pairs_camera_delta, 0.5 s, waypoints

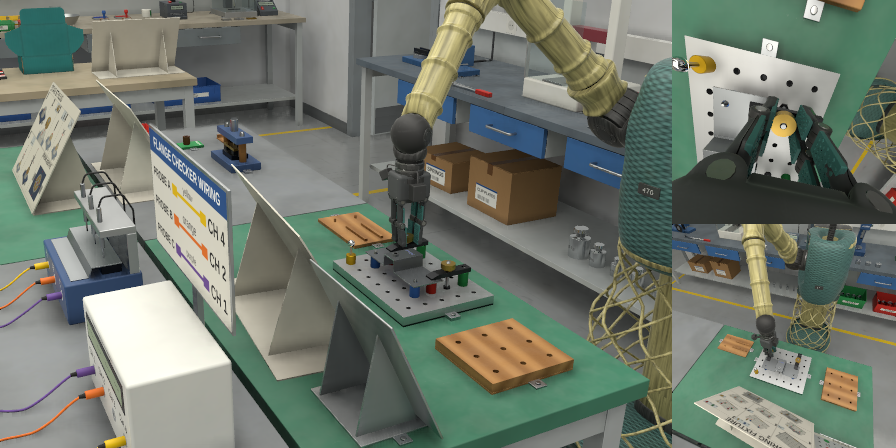R 159 24 1771, -1 94 35, 92 -13 38, 26. Camera 753, 1 -93 -37

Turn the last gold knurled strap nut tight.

position x=+0 y=+0 z=+0 rotation rx=+0.4 ry=+11.0 rz=+4.2 grip=-26
